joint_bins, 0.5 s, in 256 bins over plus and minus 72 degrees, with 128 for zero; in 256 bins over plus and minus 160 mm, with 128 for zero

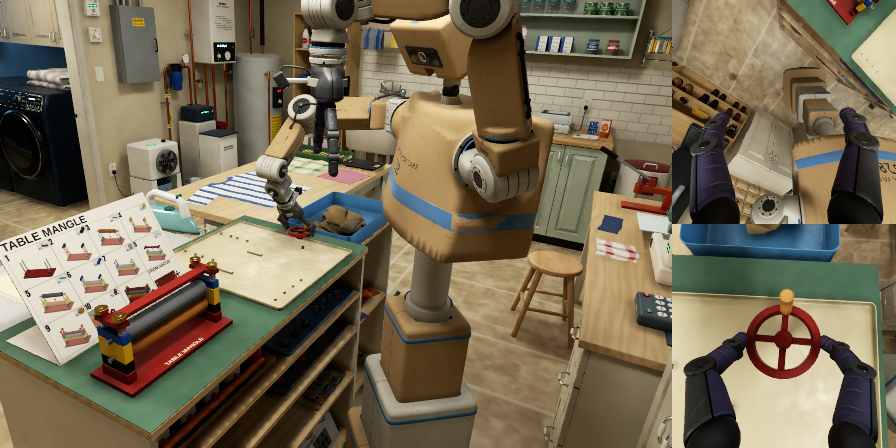R joints 90 35 -137 86 -76 4 0, 282 -479 78, -35 -42 -84, -77 64 0, 80, tips 0 -49 146, 0 47 147. L joints 164 11 -139 91 -72 70 -123, 340 230 521, 0 0 -100, 0 -100 0, 126, tips 0 75 146, 0 -74 147. Torso joints 688. Base. Camera 494 1024 725, -20 -90 -38, -98 20 4

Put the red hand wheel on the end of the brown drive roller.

136 143 142 144 144 122 128 132 128 128 128 128 128 128 128 128 128 128 128 128 128 255 128 128 128 128 128 128 128 128 128 128
